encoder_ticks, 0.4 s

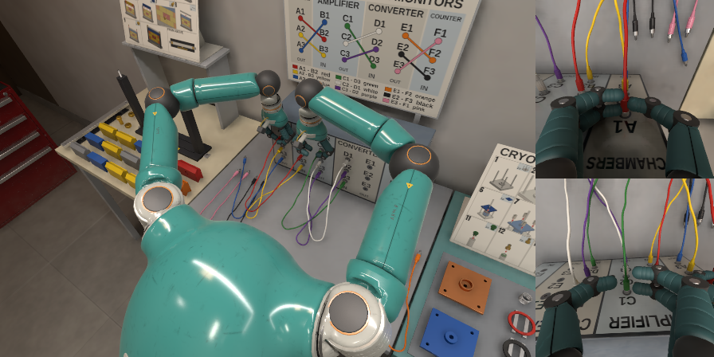R joints 128 30 -72 80 95 -95 -11, 513 72 184, 12 1 -99, 1 100 1, 18, tips 0 -18 129, 12 17 130, -12 17 131. L joints 119 73 -80 99 98 -86 -40, 551 223 149, 11 0 -99, 5 100 0, 4, tips 0 11 129, 12 -9 129, -12 -10 131. Torso joints 378. Base. Camera -114 -258 868, 52 43 -74, 55 -83 -10
3499,2387,1228,2957,3126,968,1922,18,0,-18,129,12,17,130,-12,17,131,3398,2880,1143,3179,3167,1068,1593,4,0,11,129,12,-9,129,-12,-10,131,378,0,0,2048

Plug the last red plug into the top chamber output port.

3499,2386,1228,2955,3126,968,1920,18,0,-17,130,12,17,131,-12,17,131,3397,2883,1144,3181,3164,1070,1596,9,0,16,130,12,-16,130,-12,-16,131,378,0,0,2048
